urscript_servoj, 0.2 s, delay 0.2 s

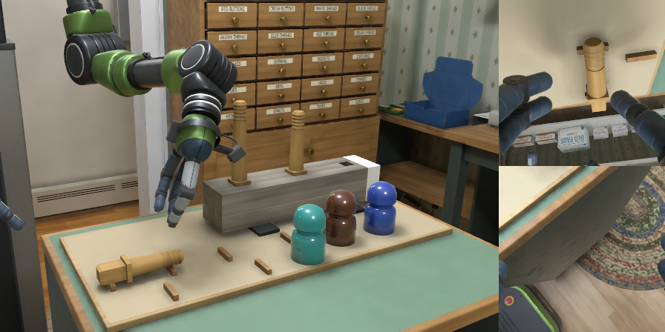R joints -11 4 91 48 -97 39, 516 -7 83, 39 43 -82, 80 -60 7, 126, tips 0 -75 146, 12 74 147, -12 74 147. L joints 17 10 89 40 -67 153, 582 248 105, 2 -38 -92, 97 -20 11, 50, tips 0 34 146, 12 -33 147, -12 -33 146. Torso joints 770. Base. Camera 1310 -27 433, -83 47 -32, 49 87 2
servoj([-0.1863, 0.0718, 1.5815, 0.8395, -1.7014, 0.6743]) # right
rq_move(0) # right
set_thumb([0.000, -0.075, 0.146]) # right
set_index([0.012, 0.074, 0.147]) # right
set_middle([-0.012, 0.074, 0.147]) # right
servoj([0.2882, 0.1680, 1.5590, 0.6952, -1.1661, 2.6734]) # left
rq_move(155) # left
set_thumb([0.000, 0.034, 0.146]) # left
set_index([0.012, -0.033, 0.147]) # left
set_middle([-0.012, -0.033, 0.146]) # left
set_torso([0.770])
set_base([0.000, 0.000, 0.0000])

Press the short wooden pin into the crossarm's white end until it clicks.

servoj([-0.1863, 0.0700, 1.5841, 0.8400, -1.7018, 0.6743]) # right
servoj([0.2718, 0.2509, 1.4118, 0.6880, -1.1380, 2.8663]) # left
rq_move(154) # left
set_middle([-0.012, -0.034, 0.146]) # left
set_base([0.000, 0.000, -0.0001])
